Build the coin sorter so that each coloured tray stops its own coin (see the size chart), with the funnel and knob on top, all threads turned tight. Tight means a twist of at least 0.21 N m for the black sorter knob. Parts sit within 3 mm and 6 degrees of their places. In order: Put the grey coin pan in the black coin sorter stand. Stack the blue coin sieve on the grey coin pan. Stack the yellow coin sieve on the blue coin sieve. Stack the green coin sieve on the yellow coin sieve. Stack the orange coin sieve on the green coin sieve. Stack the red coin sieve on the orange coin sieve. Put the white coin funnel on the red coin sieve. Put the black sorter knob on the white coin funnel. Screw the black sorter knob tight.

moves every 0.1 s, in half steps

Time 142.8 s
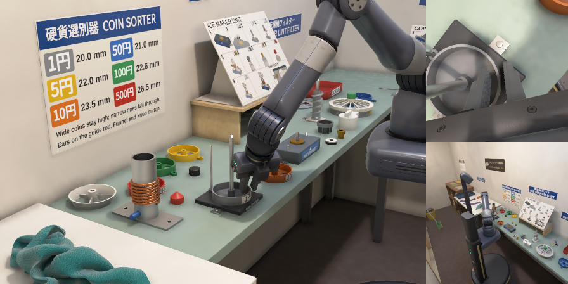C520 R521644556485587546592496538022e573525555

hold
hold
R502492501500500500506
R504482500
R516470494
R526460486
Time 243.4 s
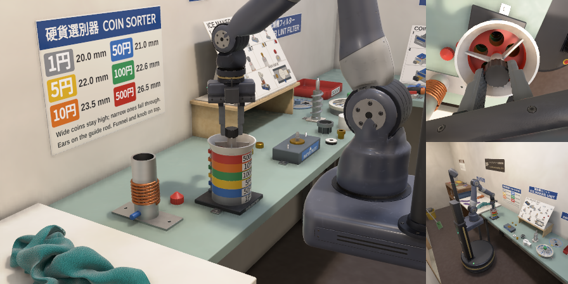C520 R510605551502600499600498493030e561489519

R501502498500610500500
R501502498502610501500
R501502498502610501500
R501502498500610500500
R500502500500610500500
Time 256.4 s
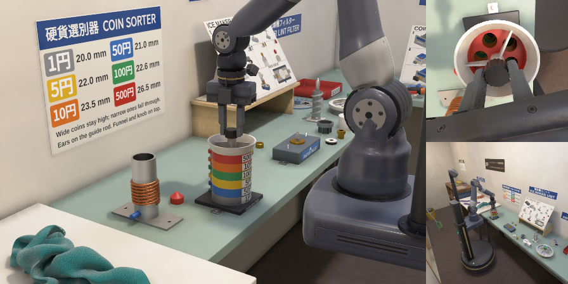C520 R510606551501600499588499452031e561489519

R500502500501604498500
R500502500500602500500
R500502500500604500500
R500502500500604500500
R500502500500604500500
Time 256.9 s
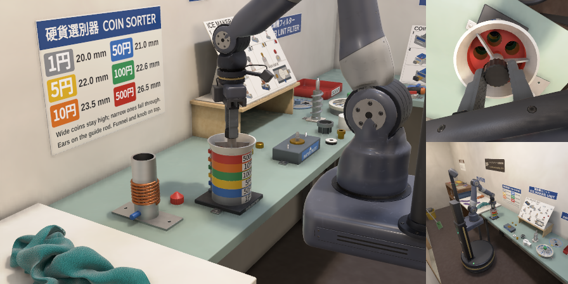C520 R510606551501600499509499400031e561489519

R500502500501604498500
R500502500501602498500
R500502500500600500500
R500502500500582500500
R500502500500560500500
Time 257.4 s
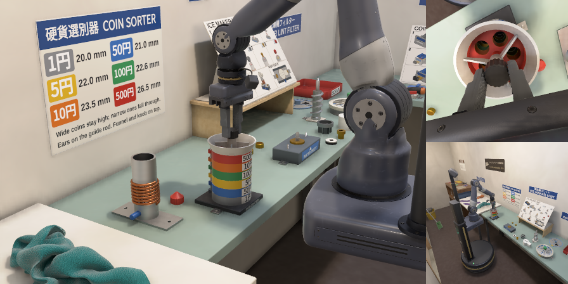C520 R510606551501600499430500428031e561489519

R500502500500552500500
R500502500500548500500
R500502500500548500500
R500502500500548500500
R500502500501550498500
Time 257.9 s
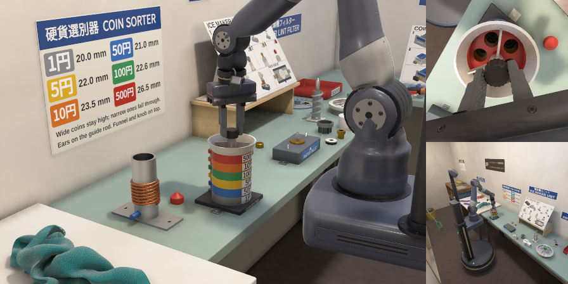C520 R510606551501600499405500467031e561489519

R500502500501550498500
R500502500501550498500
R500502500501548498500
R500502500501548498500
R500502500501550498500
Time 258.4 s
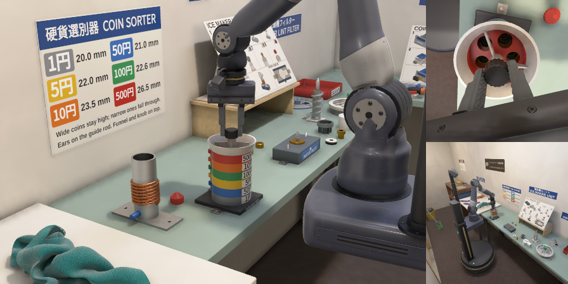C520 R510606551501600499401501514031e561489519

R500502500501550498500
R500502500500546500500
R500502500500484500500
hold
hold
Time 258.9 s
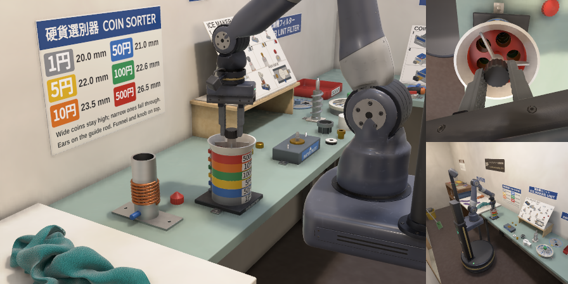C520 R510606551501600500402501521030e561489519

hold
hold
R500502500500512500500
R500502500500526500500
R500502500500532500500
R500502500500532500500
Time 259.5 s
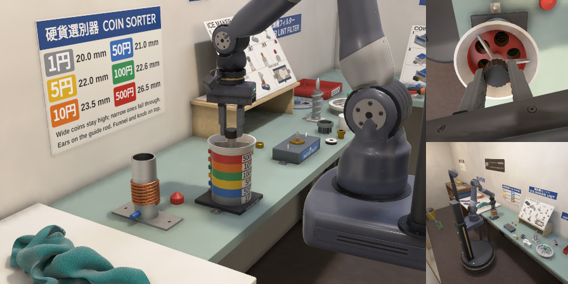C520 R510606551501600500406501535030e561489519

R500502500499520502500
hold
R502502501500504500500
hold
hold
R500502500500504500520
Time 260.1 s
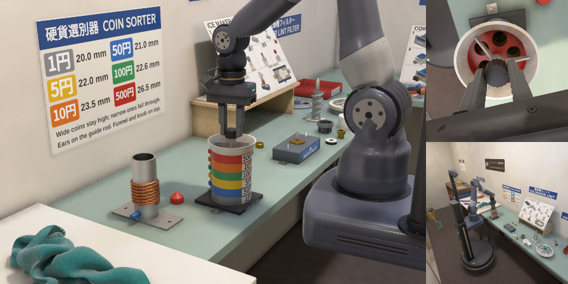C520 R510606551501600499409501542030e561489519

hold
R502502501500502500500
R502502501
hold
hold
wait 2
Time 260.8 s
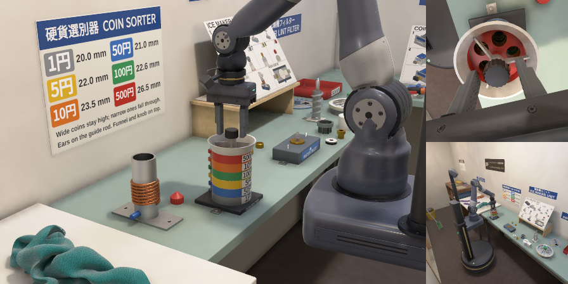C520 R510606551501600499410501543050e561489519

R502486501
R503468499
R510446493
R521430488
R536428479
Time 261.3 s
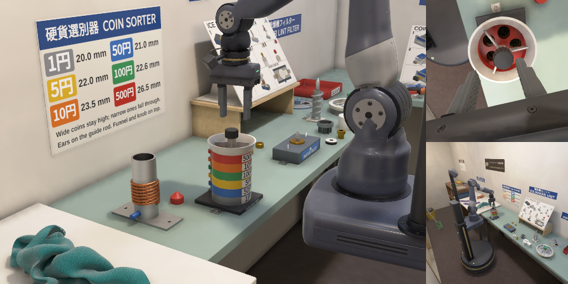C520 R513592549501600500410501543050e570486513

R546440475
R541458477
R529474485
R512488492
hold
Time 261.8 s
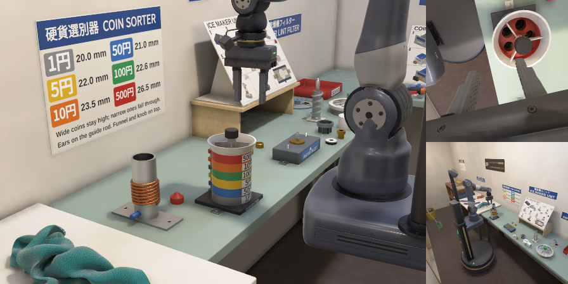C520 R520583544501600500410501543050e583485504

hold
hold
hold
hold
hold
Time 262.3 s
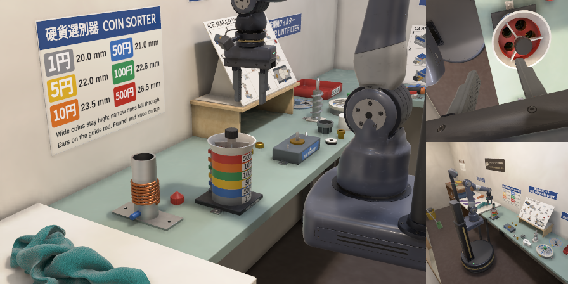C520 R520583544501600499410501543050e583485505

hold
hold
hold
hold
hold
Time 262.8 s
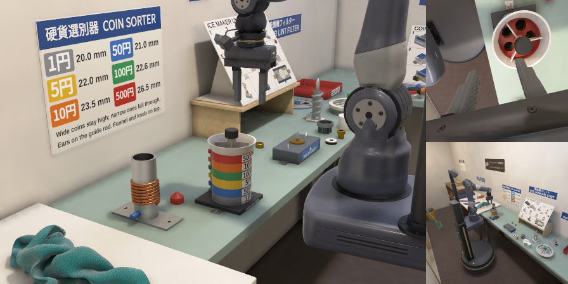C520 R520583544501600499410501543050e583485505

done
